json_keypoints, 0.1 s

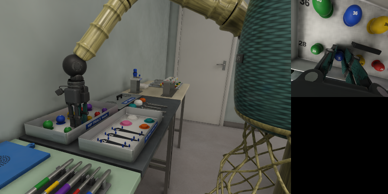R 786 20 34, -1 0 -100, -15 -99 0, 25. Base. Camera 403 613 320, 17 -95 -25, -98 -18 4
{"arm": {"points": [786.3, 20.5, 154.1, 788.9, 42.7, 34.0, 782.2, -1.8, 34.1]}, "base": [0.0, 0.0, 0.000]}

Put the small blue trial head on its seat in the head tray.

{"arm": {"points": [786.4, 20.3, 152.5, 789.0, 41.4, 32.4, 782.6, -0.9, 32.5]}}
